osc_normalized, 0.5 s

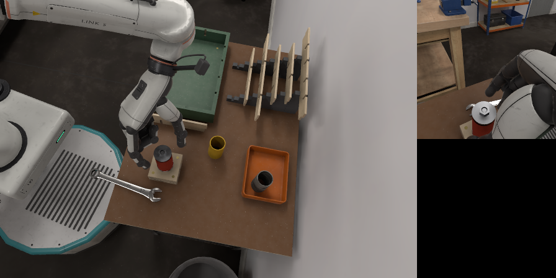R 554 123 137, 41 -29 -86, -56 -83 1, 51, tips 21 16 177, 21 116 178, 9 61 106, -14 57 94, -30 56 85. Camera 701 -68 772, -8 39 -92, 93 36 7

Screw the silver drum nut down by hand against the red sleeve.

[-0.026, 0.021, 0.026, -0.080, -0.247, 0.374, 0.25, 0.000, 0.000, 0.000, 0.000, 0.000, 0.000, 0.000, 0.000, 0.000, 0.000, 0.000, 0.000, 0.000, 0.000, 0.000]
